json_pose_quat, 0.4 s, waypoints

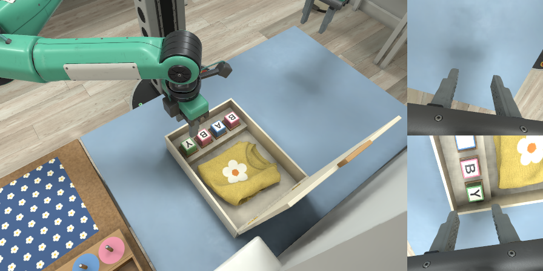R 548 -282 916, 0 0 -100, 100 3 0, 46. L 513 142 1001, 0 0 -100, -98 -18 0, 46. Camera 882 -466 1474, -43 30 -85, 56 83 1
{"right": {"position": [0.548, -0.282, 0.916], "rotation": [0.001, 0.696, 0.718, 0.001], "gripper": 0.046}, "left": {"position": [0.513, 0.142, 1.001], "rotation": [0.000, -0.768, 0.641, -0.002], "gripper": 0.046}}

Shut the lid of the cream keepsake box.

{"right": {"position": [0.562, -0.280, 0.956], "rotation": [-0.003, 0.695, 0.719, 0.003], "gripper": 0.036}, "left": {"position": [0.513, 0.142, 1.003], "rotation": [0.002, -0.765, 0.644, -0.005]}}
